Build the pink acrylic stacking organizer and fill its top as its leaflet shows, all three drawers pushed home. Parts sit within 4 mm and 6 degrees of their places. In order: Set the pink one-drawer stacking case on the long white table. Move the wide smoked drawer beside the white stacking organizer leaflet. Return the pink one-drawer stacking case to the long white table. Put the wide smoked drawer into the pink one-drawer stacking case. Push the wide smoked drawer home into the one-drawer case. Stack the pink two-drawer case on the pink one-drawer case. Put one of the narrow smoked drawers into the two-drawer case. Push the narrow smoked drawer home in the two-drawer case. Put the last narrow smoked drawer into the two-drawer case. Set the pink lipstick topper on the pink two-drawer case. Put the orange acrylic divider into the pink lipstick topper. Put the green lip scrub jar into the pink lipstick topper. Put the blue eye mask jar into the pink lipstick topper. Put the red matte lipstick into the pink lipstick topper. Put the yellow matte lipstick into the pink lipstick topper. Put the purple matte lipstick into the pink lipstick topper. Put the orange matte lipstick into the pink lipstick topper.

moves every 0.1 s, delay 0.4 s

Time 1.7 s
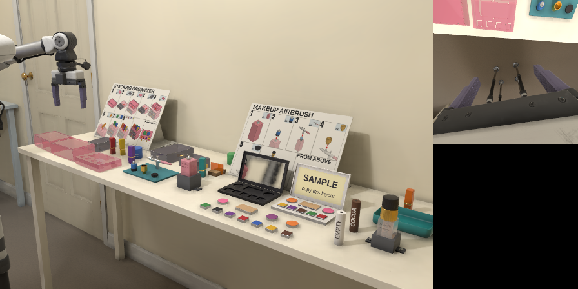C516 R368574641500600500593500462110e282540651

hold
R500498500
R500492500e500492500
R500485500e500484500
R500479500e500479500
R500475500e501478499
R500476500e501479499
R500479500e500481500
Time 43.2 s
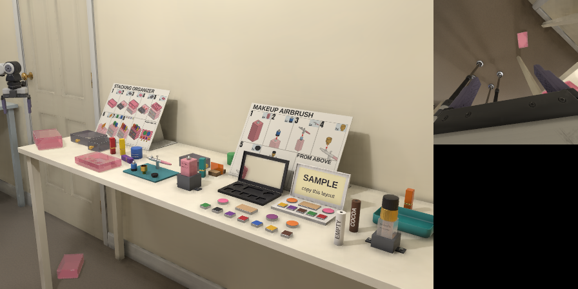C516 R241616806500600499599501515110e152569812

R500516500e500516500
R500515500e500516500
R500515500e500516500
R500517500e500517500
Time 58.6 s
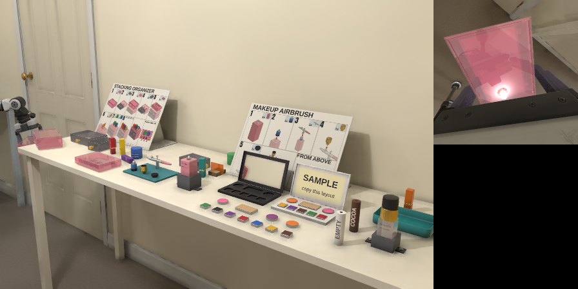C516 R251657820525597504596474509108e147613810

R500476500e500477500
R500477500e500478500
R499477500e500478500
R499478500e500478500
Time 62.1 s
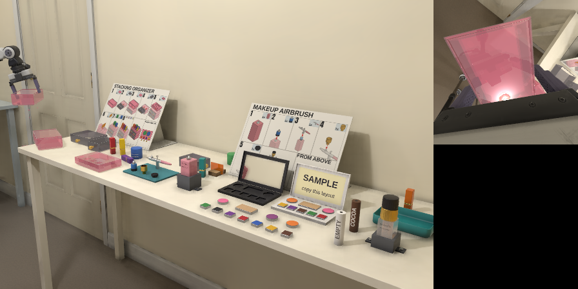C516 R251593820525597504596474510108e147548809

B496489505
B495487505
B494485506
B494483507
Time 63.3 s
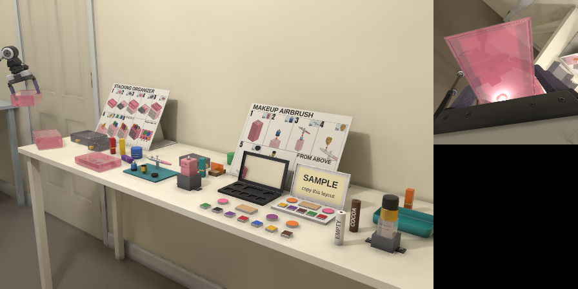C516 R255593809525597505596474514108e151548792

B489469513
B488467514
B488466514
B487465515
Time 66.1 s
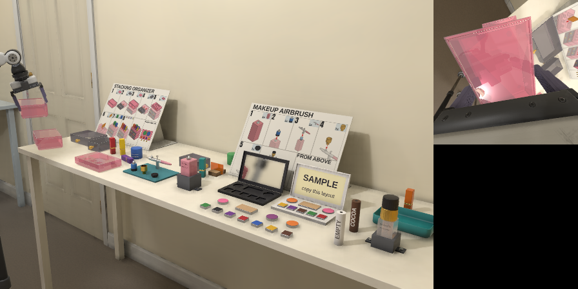C516 R292593739522597513585474547108e201548687

B484455519
B484455518
B484456518
B484457518
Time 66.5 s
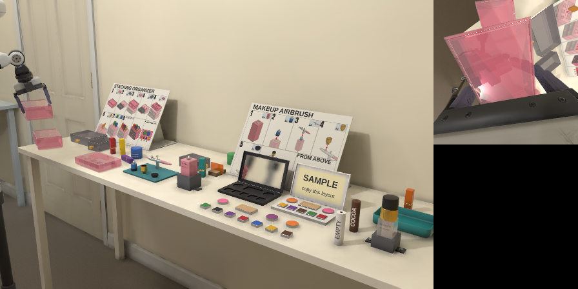C516 R300593729521597515582474552108e213548672

B485458518
B485459517
B485460517
B485461516
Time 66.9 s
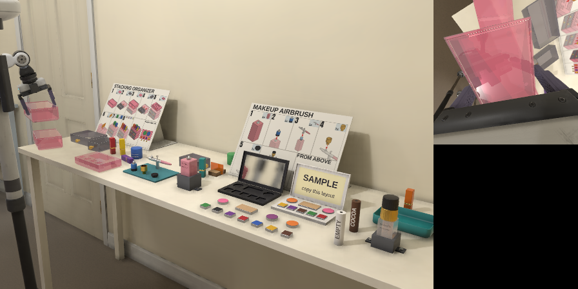C516 R308593721520597516579474556108e222548661

B486462516
B487463515
B487464515
B487465515
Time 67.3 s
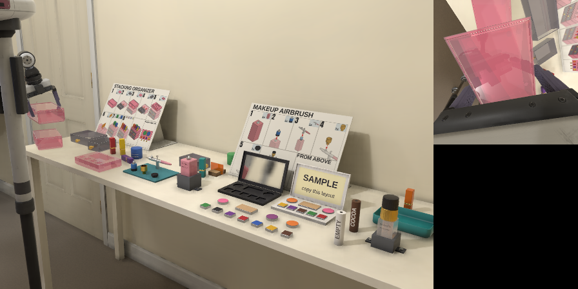C516 R317593712519597517576474560108e236548646

B488467514
B488469513
B489470512
B489471512
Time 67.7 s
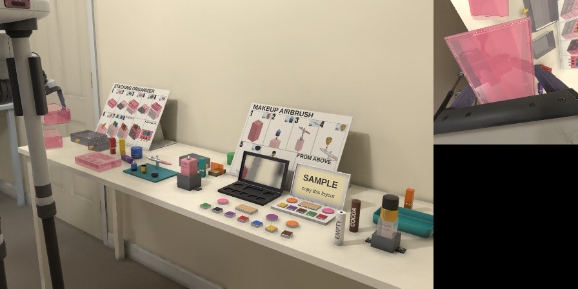C516 R325593705519597518573474564108e247548635

B490472512
B491474511
B491476510
B491478509
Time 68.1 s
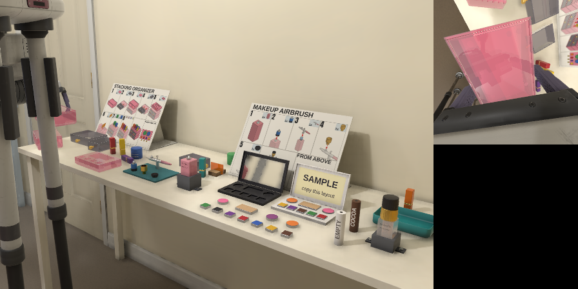C516 R332593700518597518570474566108e257548627

B492479509
B493480508
B494482507
B494485507
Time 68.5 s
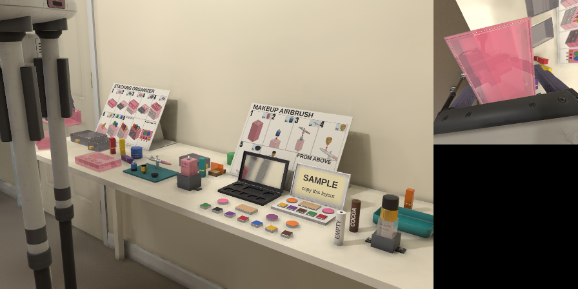C516 R338593695517597519568474569108e265548620

B495487506
B495488505
B496489504
B497491504
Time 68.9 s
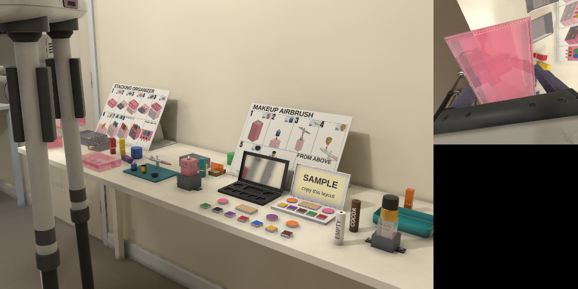C516 R342593692517597519566474570108e271548616

B498494503
B498496502
hold
hold
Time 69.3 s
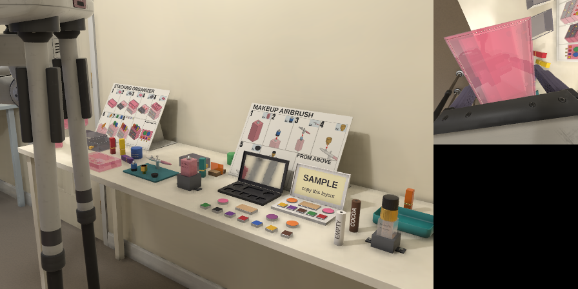C516 R345593691517597520565474571108e273548614

hold
R496511510500499500500
R493524520500498499500
R491534526499498499500
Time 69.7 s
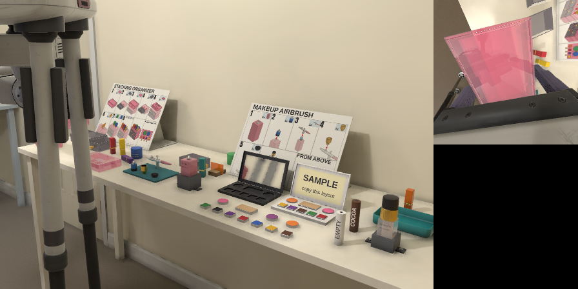C516 R345593690516597520565474572108e275548613

R490540528499498499500
R492545524500498499500
R494547517500498499500
R497539509
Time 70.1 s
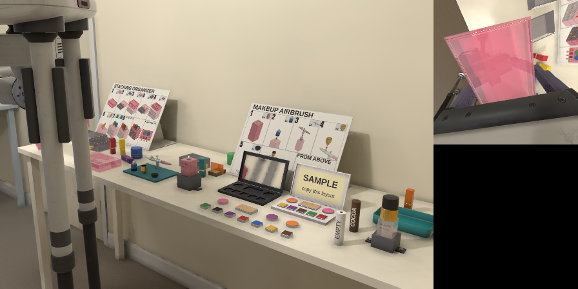C516 R343600695517597520563474573108e276553616

R498528503
R499514501
hold
hold
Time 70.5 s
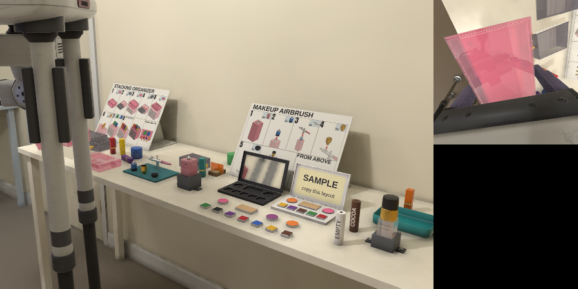C516 R340620705518597519561474575108e278562620

R500498499
R500499499
R500506500500499500500
R500513500
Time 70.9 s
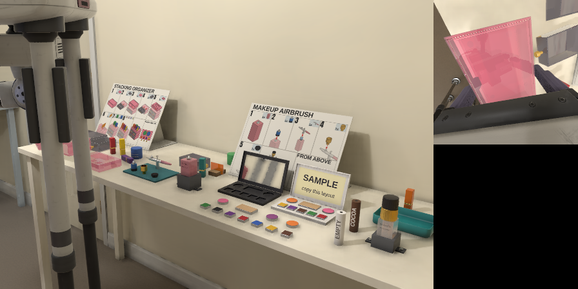C516 R340626705517597519561474575108e278564620

R501513500
R500510500
R500507500
R500506499
hold
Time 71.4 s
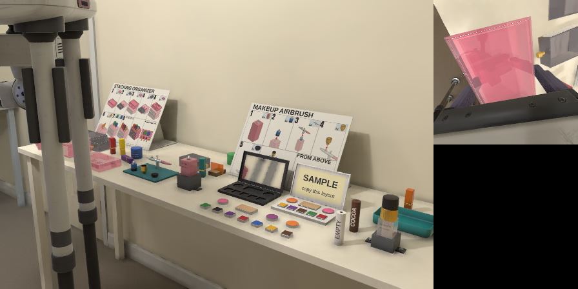C516 R340630705517597519561474575108e279566620

R500500500
hold
hold
R500500500500500500510
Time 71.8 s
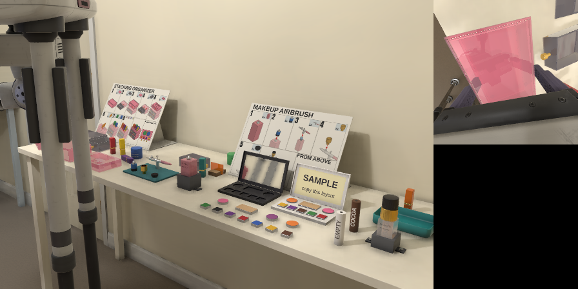C516 R340633705517597519561474575108e279568620

hold
hold
hold
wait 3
R500496499502500498500e498506492
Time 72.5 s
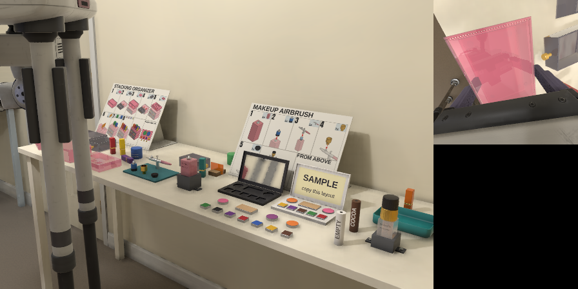C516 R340633705517597519561474575109e279568620

R499491498505500496500
R496485496503500498500
R494479493499500501500
R493476492497500503500
R493476495497500503487
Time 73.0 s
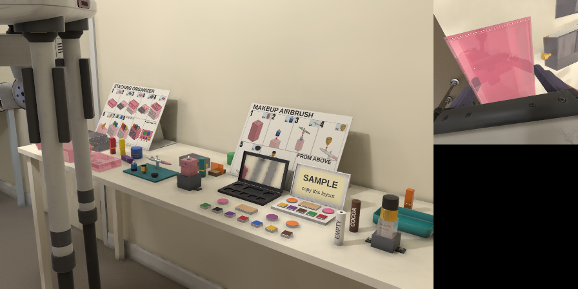C516 R340632705519596521560472575110e278569617

R496477511496500503500
R499481529495500503467
R501490543495500504500
R501498550495500505460
